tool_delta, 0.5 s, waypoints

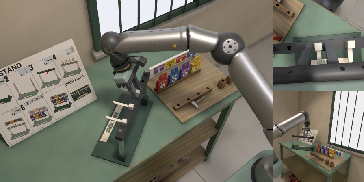R 0 763 645, 37 92 -13, -32 0 -95, 28. Camera 980, 0 76 65, 100 0 0

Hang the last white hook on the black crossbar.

R525483470500493507500
